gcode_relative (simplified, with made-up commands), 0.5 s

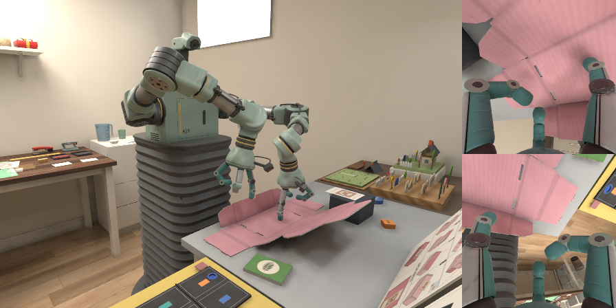R 461 -125 926, -11 -24 -97, -14 -96 25, 63, tips 0 -82 147, 16 9 109, -17 9 108. L 524 125 837, 1 26 -97, 2 -97 -26, 65, tips 0 83 146, 17 -9 108, -16 -9 108. Base. Camera 1034 -678 1236, -70 67 -22, 69 72 1

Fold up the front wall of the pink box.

T1 G91 G1 X1.4 Y6.9 Z-37.2 A-1.8 B2.0 C0.5 S63.4
T2 G91 G1 X-30.1 Y17.3 Z9.9 A0.7 B4.1 C5.2 S63.4
